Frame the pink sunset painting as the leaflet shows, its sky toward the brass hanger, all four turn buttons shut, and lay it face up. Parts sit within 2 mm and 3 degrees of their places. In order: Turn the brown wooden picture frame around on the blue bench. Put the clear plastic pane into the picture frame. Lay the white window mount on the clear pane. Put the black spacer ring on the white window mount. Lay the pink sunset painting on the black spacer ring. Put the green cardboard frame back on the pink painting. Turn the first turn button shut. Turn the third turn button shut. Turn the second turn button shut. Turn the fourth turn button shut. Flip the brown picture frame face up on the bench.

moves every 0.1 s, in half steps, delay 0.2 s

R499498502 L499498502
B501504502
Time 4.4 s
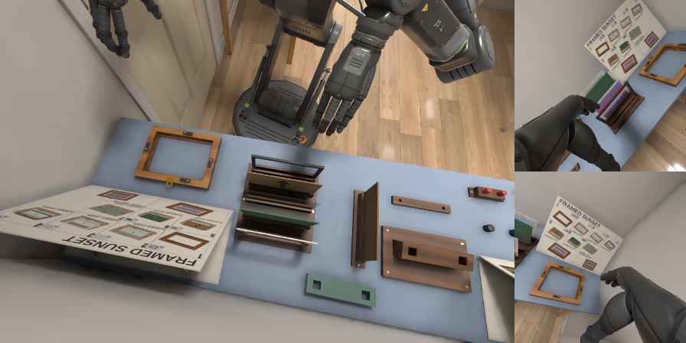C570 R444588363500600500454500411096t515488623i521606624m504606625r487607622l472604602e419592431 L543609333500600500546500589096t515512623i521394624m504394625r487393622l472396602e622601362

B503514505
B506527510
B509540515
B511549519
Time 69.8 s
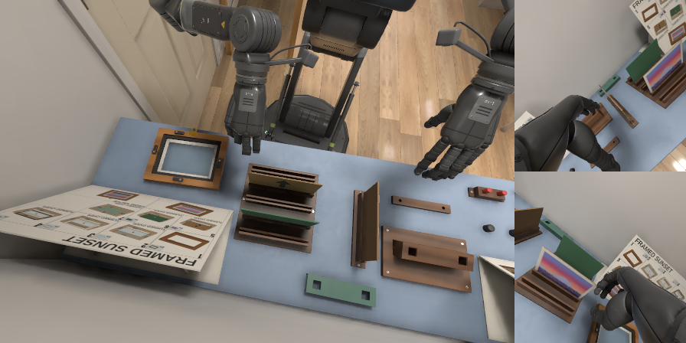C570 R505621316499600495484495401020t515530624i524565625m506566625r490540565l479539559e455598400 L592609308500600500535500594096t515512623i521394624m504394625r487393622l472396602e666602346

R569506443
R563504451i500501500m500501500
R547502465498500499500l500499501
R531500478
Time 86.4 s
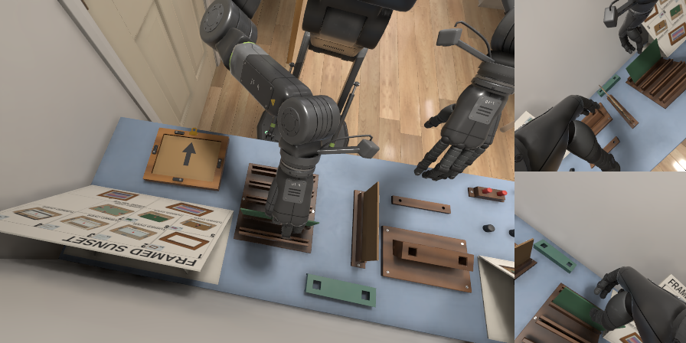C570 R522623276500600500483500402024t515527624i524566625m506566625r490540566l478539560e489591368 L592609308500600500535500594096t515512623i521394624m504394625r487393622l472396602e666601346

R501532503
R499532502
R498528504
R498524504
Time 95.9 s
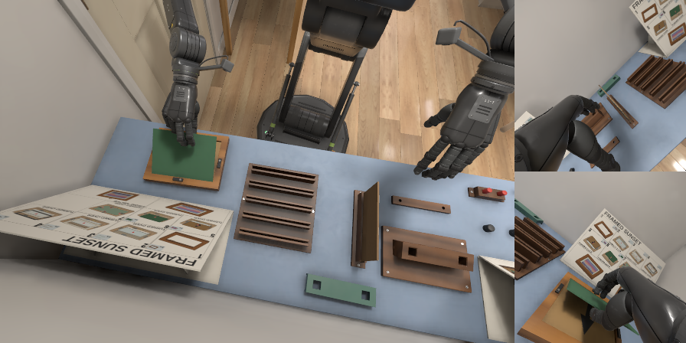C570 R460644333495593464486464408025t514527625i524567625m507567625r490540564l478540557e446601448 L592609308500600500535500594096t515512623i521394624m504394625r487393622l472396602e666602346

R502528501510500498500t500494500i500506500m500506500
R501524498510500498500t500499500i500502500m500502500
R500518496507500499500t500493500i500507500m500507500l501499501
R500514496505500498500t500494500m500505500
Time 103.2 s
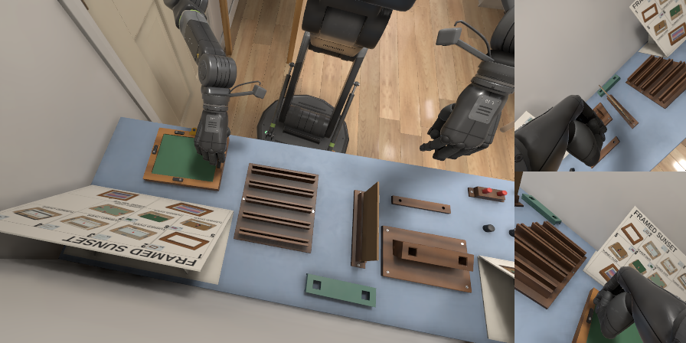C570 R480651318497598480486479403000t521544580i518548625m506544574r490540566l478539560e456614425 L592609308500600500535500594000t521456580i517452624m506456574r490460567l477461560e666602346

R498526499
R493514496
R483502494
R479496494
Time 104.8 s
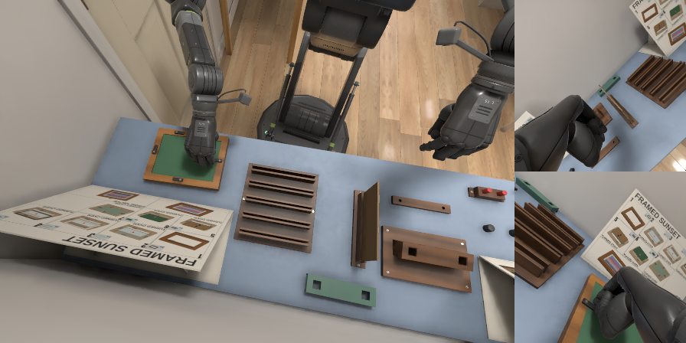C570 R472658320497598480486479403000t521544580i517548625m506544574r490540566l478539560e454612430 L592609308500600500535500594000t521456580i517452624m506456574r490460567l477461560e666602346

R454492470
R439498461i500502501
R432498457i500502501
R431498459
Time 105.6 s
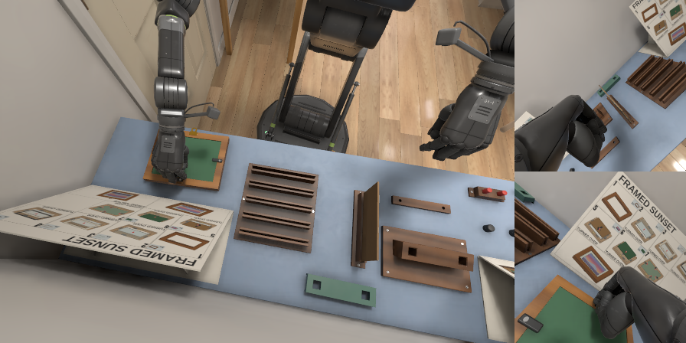C570 R451655307497598480486480403000t521544580i518548625m506544574r490540566l478539560e451605418 L592609308500600500535500594000t521456580i517452624m506456574r490460567l477461560e666602346

R493518501
R495514511
R492502516
R494496521
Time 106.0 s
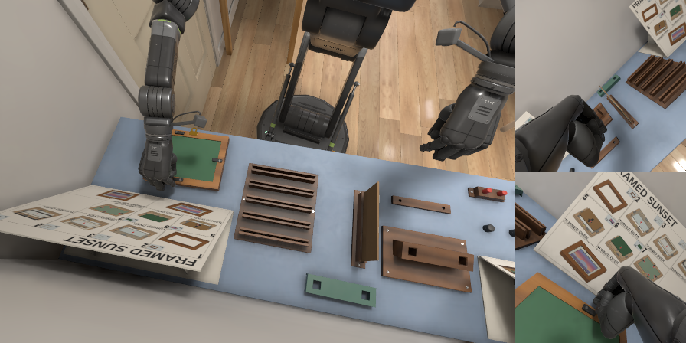C570 R445658304497598480486480403000t521544580i518548625m506544574r490540566l478539560e451604415 L592609308500600500535500594000t521456580i517452624m506456574r490460567l477461560e666602346

R499498524
R504498524
R507498521
R513500518i499499500
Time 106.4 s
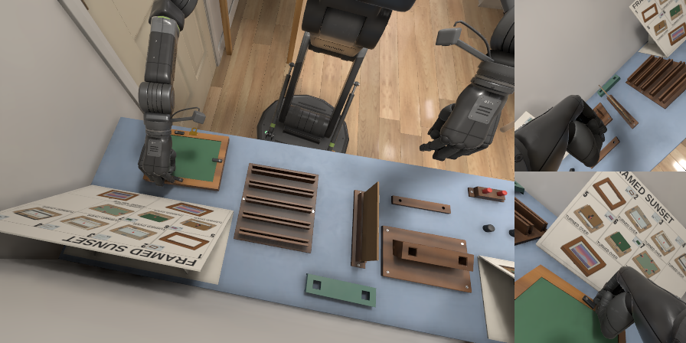C570 R444658308497598479486479403000t521544580i518549625m506544574r490540566l478539560e450604418 L592609308500600500535500594000t521456580i517452624m506456574r490460567l477461560e666602346

R517500515
R514498512
R508498506i500499500
hold
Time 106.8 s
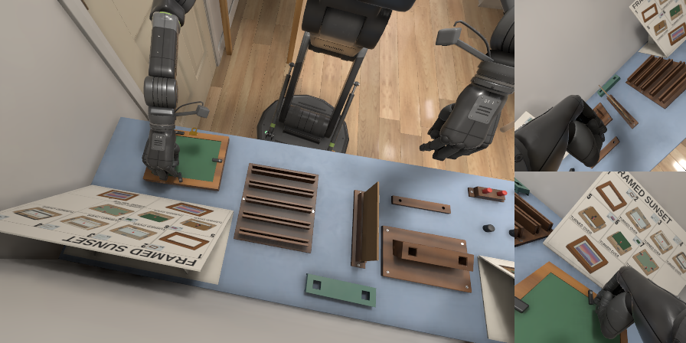C570 R447658311497598479486479403000t521544580i517548625m506544574r490540566l478539560e449605422 L592609308500600500535500594000t521456580i517452624m506456574r490460567l477461560e666602346

R503496499
R502488501
R500478500i500501500
R498482499
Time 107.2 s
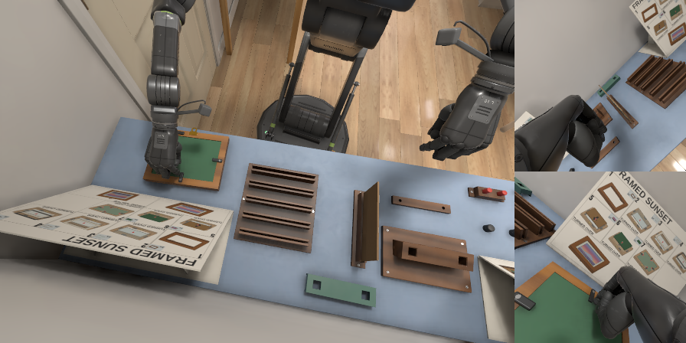C570 R448657312497598480486479403000t521544580i517547624m506544574r490540566l478539560e449605423 L592609308500600500535500594000t521456580i517452624m506456574r490460567l477461560e666602346

R500492500
Ri500499500
Ri500498500
Ri500499500
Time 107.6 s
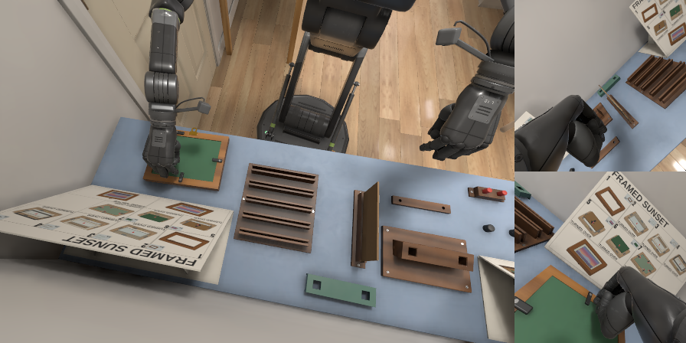C570 R447655312497598479486479403000t521544580i517548624m506544574r490540566l478539560e449604423 L592609308500600500535500594000t521456580i517452624m506456574r490460567l477461560e666602346

Ri500501500
R496498504 L496500503
R478496521 L480504508501498503500
R458498539i500502501 L460510513502496505500
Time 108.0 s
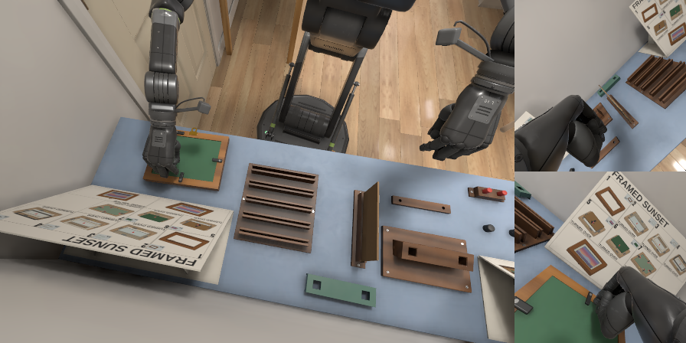C570 R447655312497598479486479403000t521544580i517547624m506544574r490540566l478539560e449604423 L592609308500600500535500594000t521456580i517452624m506456574r490460567l477461560e666602346

R445498551i500502501 L444514519501496507500
R438498556 L435516523501494507500
R437498558 L434516525501494507500
R441498555 L435518523503494508500
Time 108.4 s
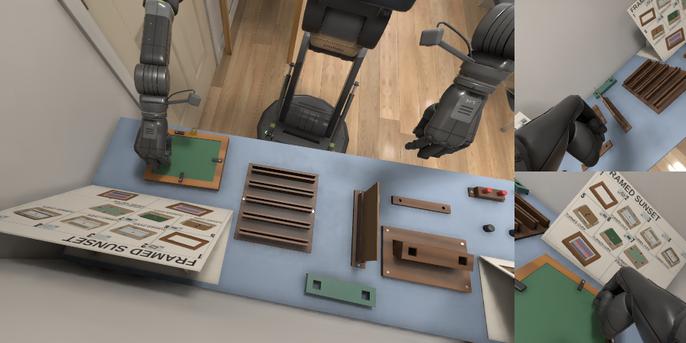C570 R439655319497598479486479403000t521544580i518547624m506544574r490540566l478539560e445600430 L584611311496600501533500594000t521456580i517452624m506456574r490460567l477461560e659606343

R452498547 L433518522503494508500
R464500536 L434518520503494508500
R479508519 L436518521502494510500
R496516507 L437518522500494509500
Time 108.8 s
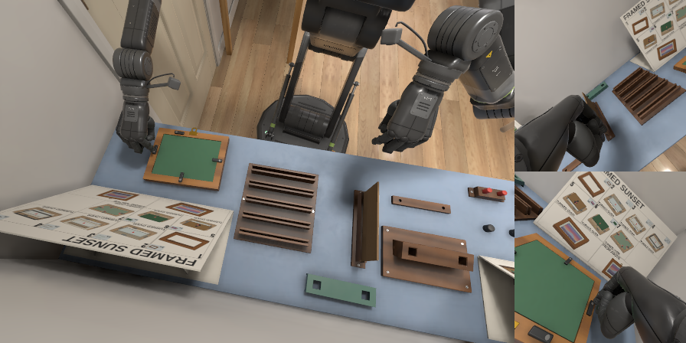C570 R426655331497598479486479403000t521544580i518547624m506544574r490540566l478539560e441593440 L566616316490599503528500596000t521456580i517452624m506456574r490460567l477461560e642613341

R511512505 L435520523501494507500
R518504509500500500500 L435518523503494508500
R521496506 L436518521503494508500
R523496503e498494504 L435518523502494510500
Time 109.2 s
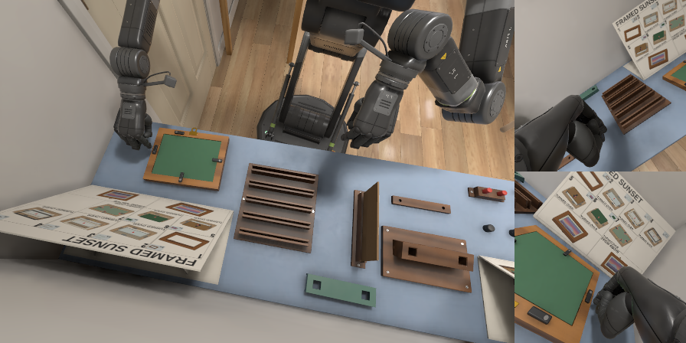C570 R425658334497598479486479403000t521544580i518547624m506544574r490540566l478539560e441593441 L551620321484599503524501597000t521456580i517452624m506456574r490460567l477461560e629618342

R523498498i499500500 L435518523502496510500
R521498493 L435518523502496510500e449510512
R521498488 L436518521501494507500e453502505
R518498487 L436516521501494507500e454492497
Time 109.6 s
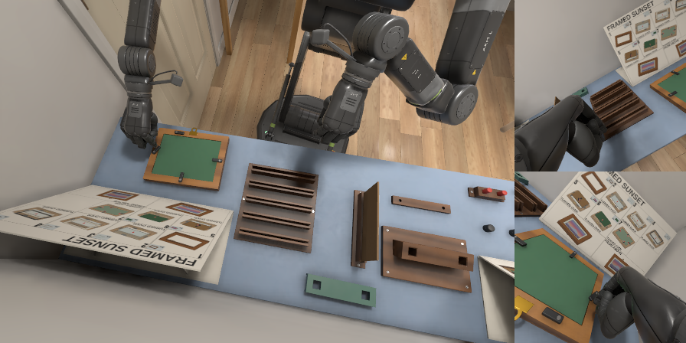C570 R428657334497598479486479403000t521544580i517548624m506544574r490540566l478539560e441593442 L538624325478598504520500598000t521456580i517452624m506456574r490460567l477461560e620621345

R512498490 L435518523502494510500e454494502
R508498493 L435518523502494510500e452502512
Ri499502500 L436516521501496507500
R503494499 L438516520
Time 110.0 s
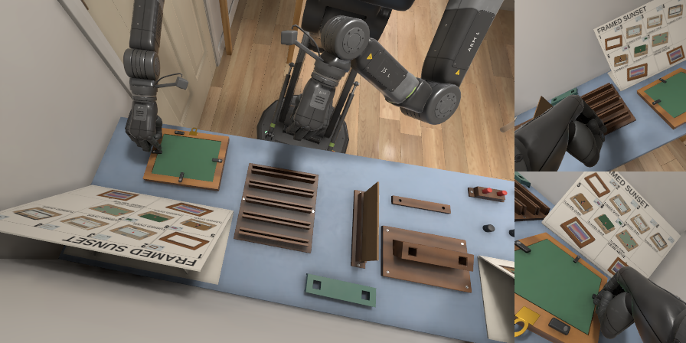C570 R432658332497598479486479403000t521544580i517547624m506544574r490540566l478539560e442595440 L521629330472596504515500599000t521456580i517452624m506456574r490460567l477461560e607621346

R502486501 L453514519
R504478506i500502501 L467508512
R519482525i500502501 L483502507
R537492546
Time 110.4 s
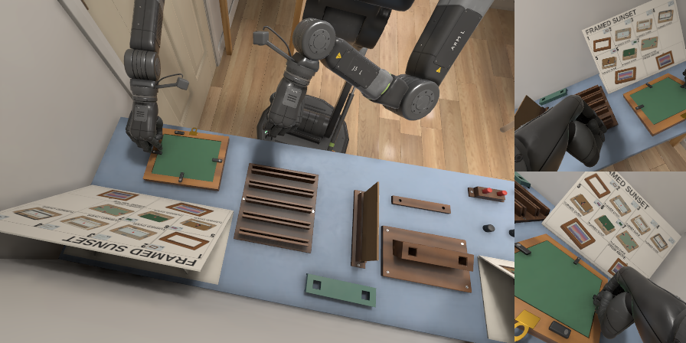C570 R432656331497598479486479403000t521544580i518546624m506544574r490540566l478539560e441594441 L508632334470595504514500599000t521456580i517452624m506456574r490460567l477461560e597621350

R548496560
R551496564
R546498555
R537500541
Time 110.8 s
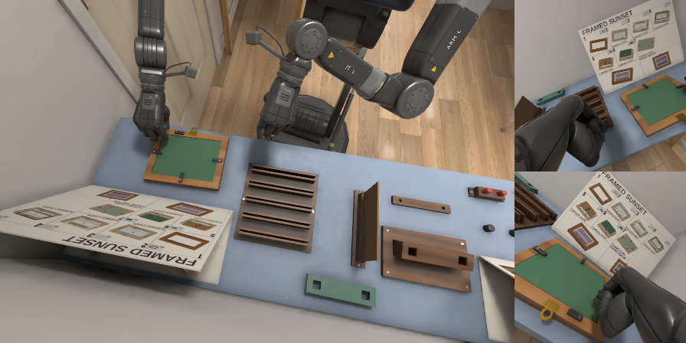C570 R440654342497598479486479403000t521544580i518548625m506544574r490540566l478539560e441590452 L507632335470595504514500599000t521456580i517452624m506456574r490460567l477461560e597621350

R522510522
R511520505
R506514492
R508504484
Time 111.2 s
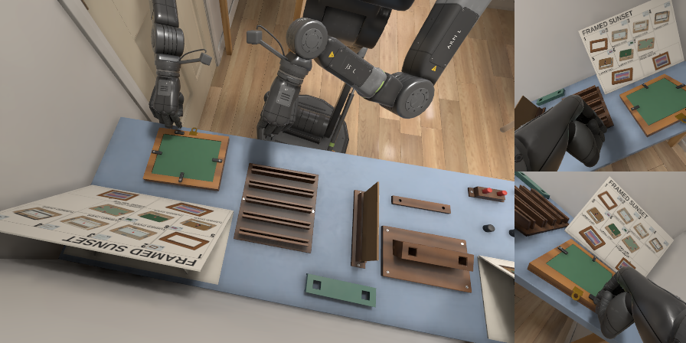C570 R446656349497598479486479403000t521544580i518548625m506544574r490540566l478539560e442589456 L507632335470595504514500599000t521456580i517452624m506456574r490460567l477461560e597621350

R507498481
R505498480
R499498479
R495498479i499502501
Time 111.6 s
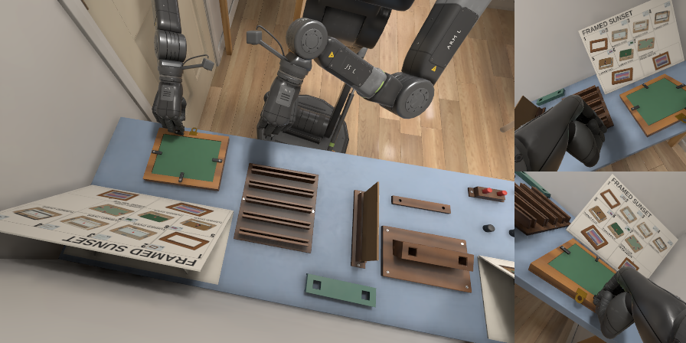C570 R447658347497598479486479403000t521544580i518547624m506544574r490540566l478539560e442592454 L507632335470595504514500599000t521456580i517452624m506456574r490460567l477461560e597621350

R493498483
R489498486i499502501
R489496490i499503501
R496498496
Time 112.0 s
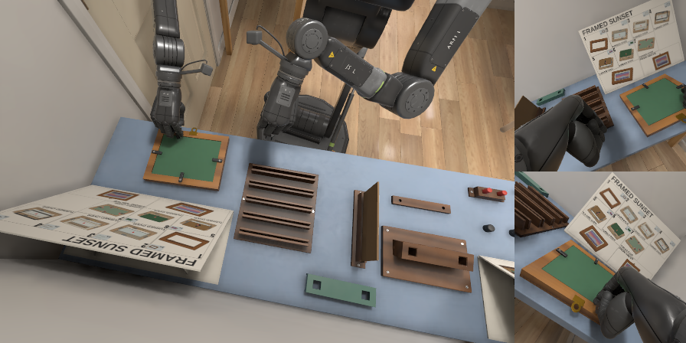C570 R446658343497598479486479403000t521544580i517546624m506544574r490540566l478539560e442594451 L507632335470595504514500599000t521456580i517452624m506456574r490460567l477461560e597621350

R498498499
R500496500
R502486501
R504478500
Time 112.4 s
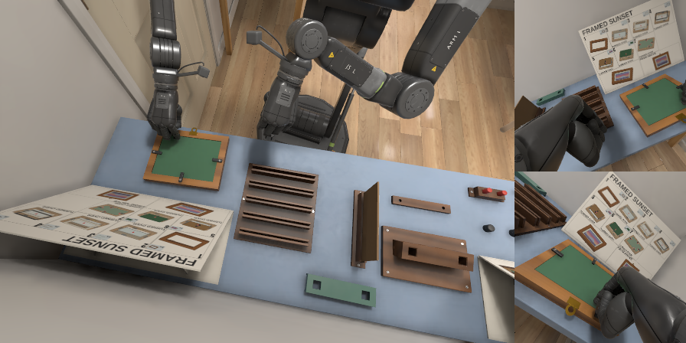C570 R445658341497598479486479403000t521544580i517549625m506544574r490540566l478539560e442594450 L507632335470595504514500599000t521456580i517452624m506456574r490460567l477461560e597621350

R504482500i500499500
hold
R502498501
hold
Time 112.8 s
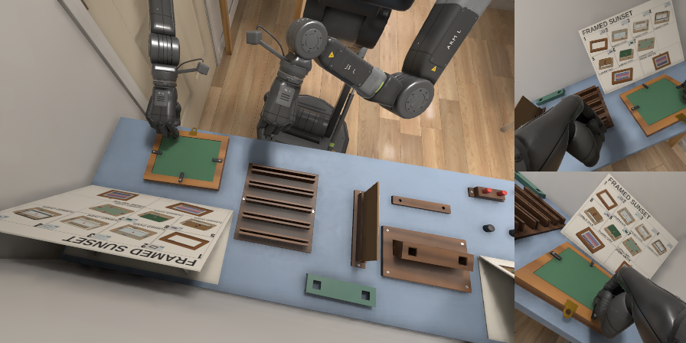C570 R445655341497598479486479403000t521544580i517549625m506544574r490540566l478539560e442593450 L507632335470595504514500599000t521456580i517452624m506456574r490460567l477461560e597621350

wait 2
L503498499
L504496500
R504496500
L503498499
hold
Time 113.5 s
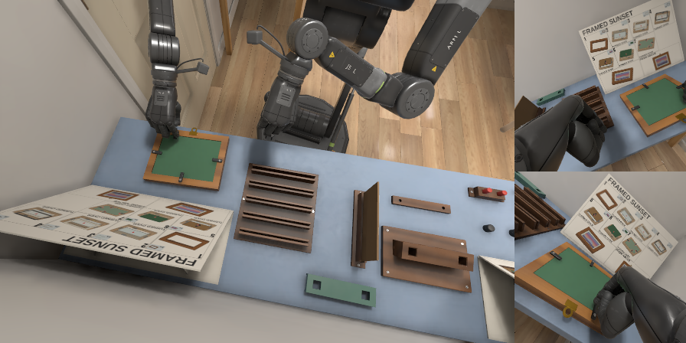C570 R445655341497598479486479403000t521544580i517548625m506544574r490540566l478539560e442592450 L507632335470595504514500599000t521456580i517452624m506456574r490460567l477461560e597621350

hold
R490498502504498493500 L486512502
R478494504507498486500 L468528506e481488497
R463490506511498479500 L450542511e473472482
R457490510513498475500 L440550508e463462475
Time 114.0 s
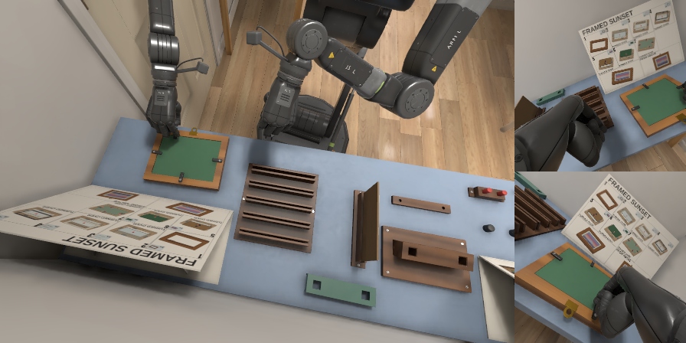C570 R444655341500598480487481403000t521544580i517548625m506544574r490540566l478539560e441591450 L506633335470595504514500599000t521456580i517452624m506456574r490460567l477461560e596621350

R453488508514498471500 L442552509502500501500e458462481
R454488511513498471500 L449546508e458464490
R454484511510498476500 L462532505e465470494
R454486511506498483500 L476520504e474476494
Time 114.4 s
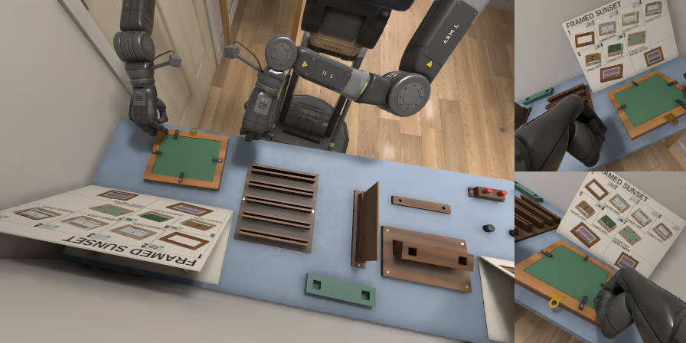C570 R434653344520598491485494401000t521544580i517548625m506544574r490540566l478539560e439586445 L492646337470595505514500599000t521456580i517452624m506456574r490460567l477461560e587612346

R460486509 L487510503e484480492
R473490509501500498500 Le490486493
R486494506
R496496504
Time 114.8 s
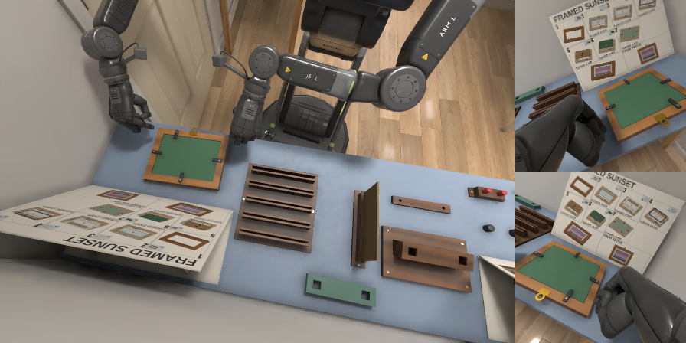C570 R426651346531595495486499401000t521544580i517548625m506544574r490540566l478539560e439587443 L487650338470595505514500599000t521456580i517452624m506456574r490460567l477461560e584608344

hold
hold
hold
R504516500 L499518502e493494501
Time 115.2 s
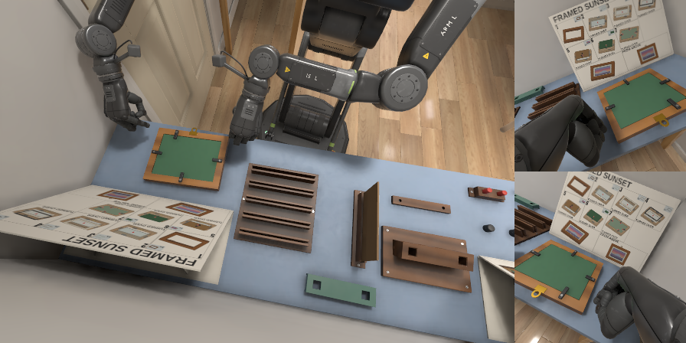C570 R423650347531595495486500401000t521544580i517548625m506544574r490540566l478539560e439587443 L487650338470595505514500599000t521456580i517452624m506456574r490460567l477461560e583608344

R504536500 L496536503e489490499
R504542500 L496540503e488498505
R504538500 L496538503e492506512
R504530500 L499532502
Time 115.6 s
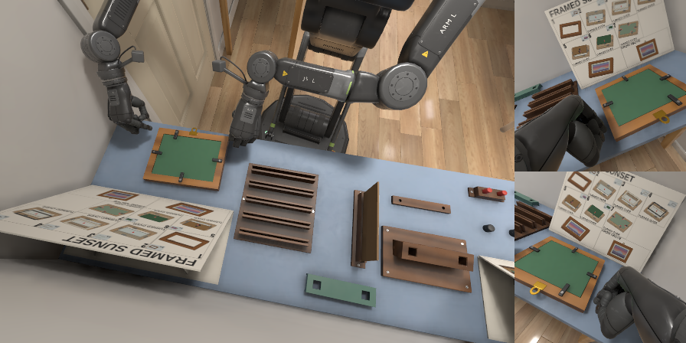C570 R424657347531595495486500401000t521544580i517548625m506544574r490540566l478539560e440590441 L486657338470595505514500599000t521456580i517452624m506456574r490460567l477461560e582607344

R505526503502498501500 L502526501
R504514502
L502502501
hold
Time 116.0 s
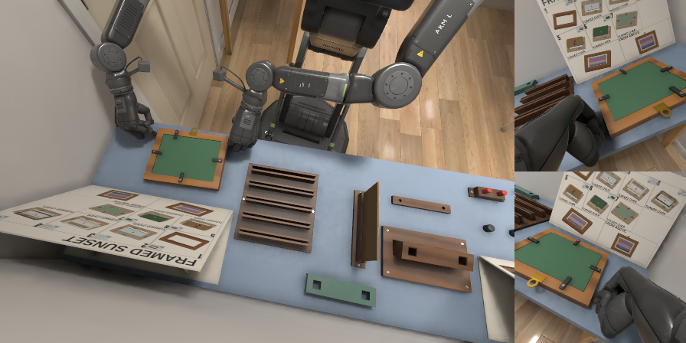C570 R424663347531595496487501401000t521544580i517548625m506544574r490540566l478539560e441593440 L485663338470595505514500599000t521456580i517452624m506456574r490460567l477461560e582608346

hold
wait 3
R503494499
hold
hold
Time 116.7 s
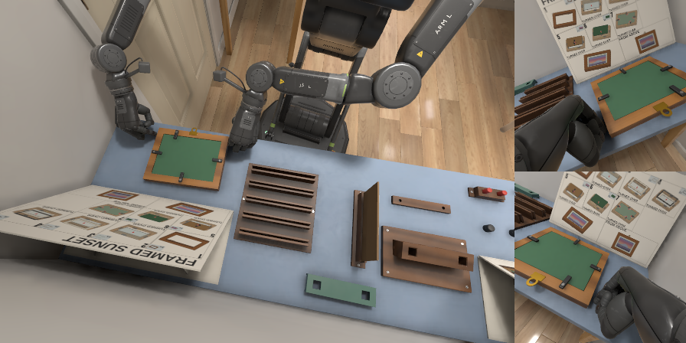C570 R424663347531595496487501401000t521544580i517548625m506544574r490540566l478539560e441593439 L485663338470595505514500599000t521456580i517452624m506456574r490460567l477461560e582609346

hold
R504498502
R506496501 L498498499
R509496500 L496498500
R509498500 L495496502
R509498500 L495496502i499497501
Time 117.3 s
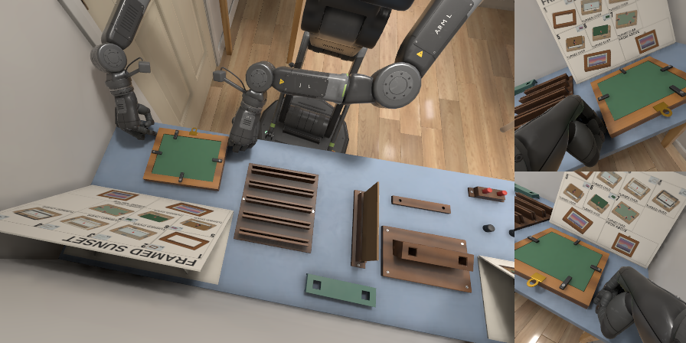C570 R425662346531595496487500401000t521544580i517548625m506544574r490540566l478539560e441593440 L485663338470595505514500599000t521456580i517452624m506456574r490460567l477461560e581609346

R509496500i500499500 L495498502
R510498498 L494498504
R510498498498500499500
R510486503 L496484507499500502500
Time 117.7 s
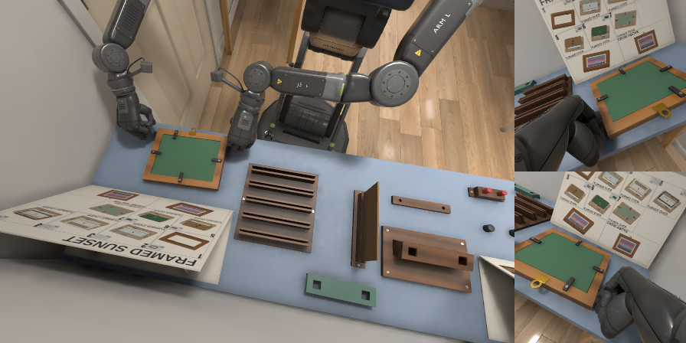C570 R425662346530595496486501401000t521544580i517549625m506544574r490540566l478539560e441593440 L484663338470595505514500599000t521456580i517452624m506456574r490460567l477461560e580608347

R512464508 L498462513i500498501
R512444513 L500444518i500499500
R512434515 L501436521
R512430517 L500432522i501506498
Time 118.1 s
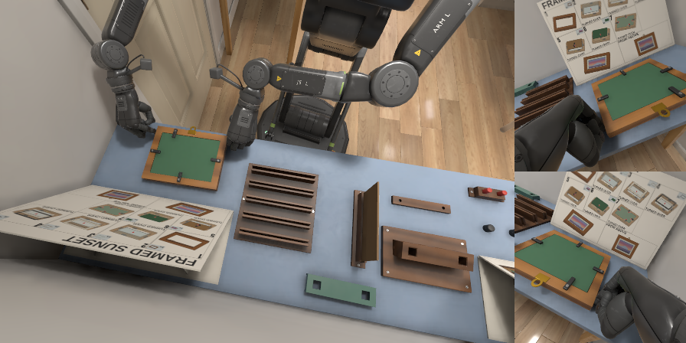C570 R425658348530595496486500401000t521544580i517548625m506544574r490540566l478539560e440589444 L484658339470595504513500599000t521456580i516447626m506456574r490460567l477461560e580607346

R512430515 L500430522i501504498
R512432515 L500430522
R512432515 L499432520
R511438510 L497438514i500501500
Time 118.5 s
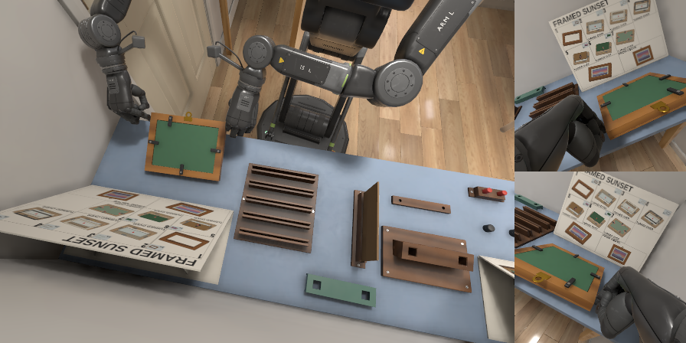C570 R426644352530595496486500401000t521544580i517547624m506544574r490540566l478539560e438580450 L485644343470595504513500599000t521456580i518454624m506456574r490460567l477461560e579604344

R509444500 L496444507
R507456486 L496454491
R506466470i500501500 L493466474i500499500
R505476455 L491474460
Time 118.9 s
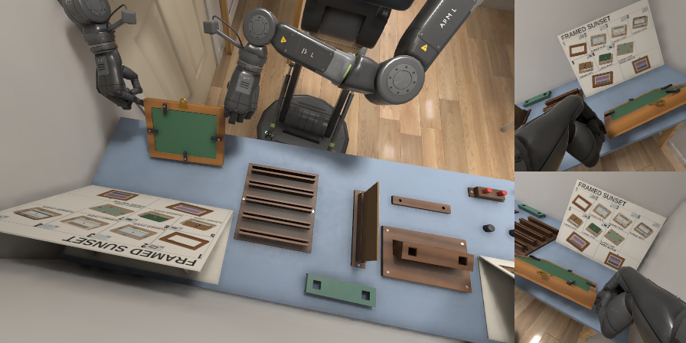C570 R426633353530595496486500401000t521544580i517547624m506544574r490540566l478539560e437576453 L485633345470595504513500599000t521456580i518454624m506456574r490460567l477461560e578601343

R502484447 L490482453
R503490445 L491490451i500501500
R503494445 L491494451
R501498445i500503501 L489498450i500501500
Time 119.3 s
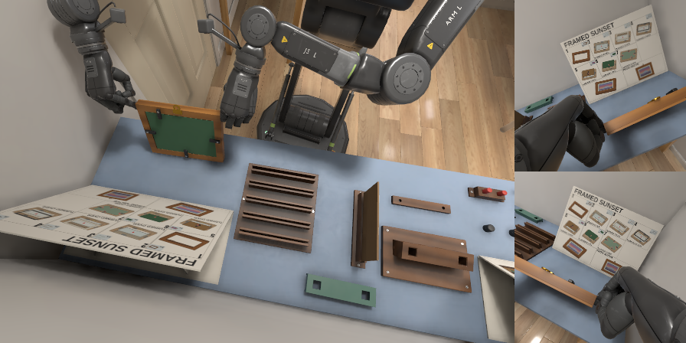C570 R425628344530595496486500401000t521544580i518545623m506544574r490540566l478539560e437581442 L483628335470595504514500599000t521456580i517453624m506456574r490460567l477461560e578597340

R501500445 L489500450i500498500
R503504445i499504501 L492502449
R503506445 L492502449
R503506445 L491504451
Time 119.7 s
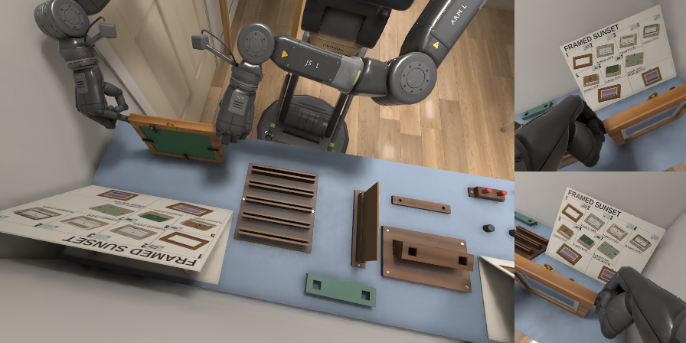C570 R423627334530595496486500401000t521543580i518545624m506544574r490540566l478539560e438585432 L482628325470595504514500599000t521456580i517454624m506456574r490460567l477461560e578596339

R503508445i499505502 L491508451
R505512446 L492512453i499497501
R504516448i499505502 L491516455i499496501
R503522450i499504501 L493520456i499496501
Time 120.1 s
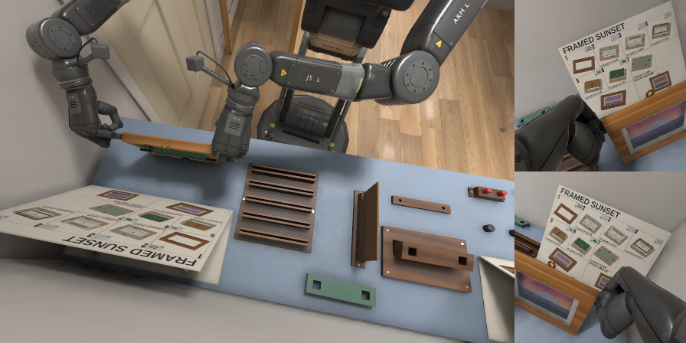C570 R421629322531595496486500401000t521543580i518546624m506544574r490540566l478539560e441587418 L480629313470595504514500599000t521456580i518454624m506456574r490460567l477461560e578594338

R505524455 L493522461
R505532462i500502500 L491530469i499496501
R505540476i500498499 L493540483
R509548491 L496548498i499496501
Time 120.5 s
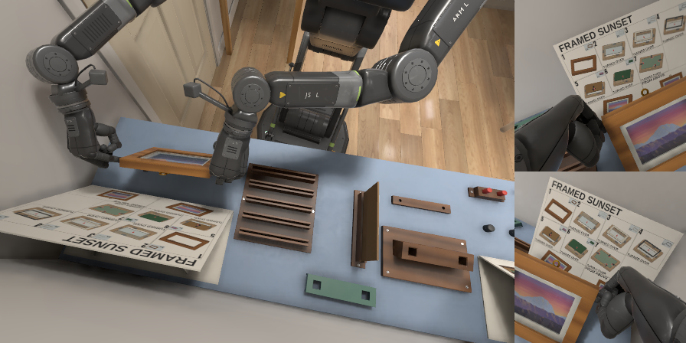C570 R420635311531595496486500401000t521544580i516553626m506544574r490540566l478539560e448587401 L479635302470595504513500599000t521456580i517453624m506456574r490460567l477461560e575593339

R512552504i501496499 L497552510i499496501
R512556511i501496499 L498554517
R512556513i501496499 L498556521
R512550511i501496499 L499550520
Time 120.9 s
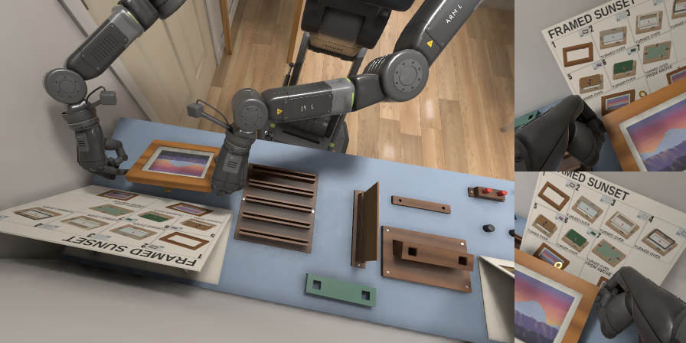C570 R420645309530595496486500401000t521544580i516552625m506544574r490540566l478539560e451589398 L479645300470595504513500599000t521456580i517451625m506456574r490460567l477461560e575596342

R513542509 L499540515
R513532505 L496530512
R513524502i500500501 L496522509i500498501
R512512499i500499500 L496512507
